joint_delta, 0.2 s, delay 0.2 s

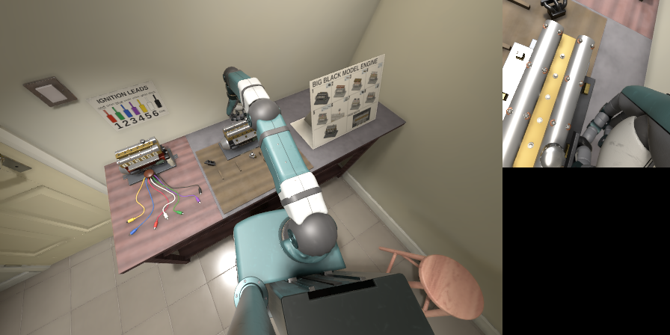R joints -11 69 40 70 -74, 711 101 1027, -4 -60 -80, 8 80 -60, 0, tips 17 34 106, 19 56 108, 6 44 69. Torso joints 774. Base. Head -9 60. Camera 6 163 1709, 49 -8 -87, -16 -99 0

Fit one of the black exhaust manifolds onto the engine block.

R500497524480508501t500501500i500498499m500500500 B500500500
